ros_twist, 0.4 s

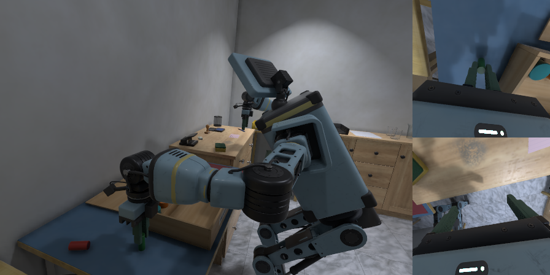R 357 -446 190, 0 0 -100, 0 -100 0, 110. L 456 577 45, 1 0 -100, 0 -100 0, 18. Base. Camera 141 978 462, 32 -91 -25, -94 -34 5

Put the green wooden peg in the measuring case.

right_twist: {linear: {x: 0.000, y: 0.000, z: 0.000}, angular: {x: 0.00, y: 0.00, z: 0.00}}
right_gripper: {position: 0.110}
left_twist: {linear: {x: 0.000, y: 0.000, z: 0.041}, angular: {x: 0.00, y: 0.00, z: 0.00}}
left_gripper: {position: 0.011}
cmd_vel: {linear: {x: 0.000, y: 0.000}, angular: {z: 0.000}}
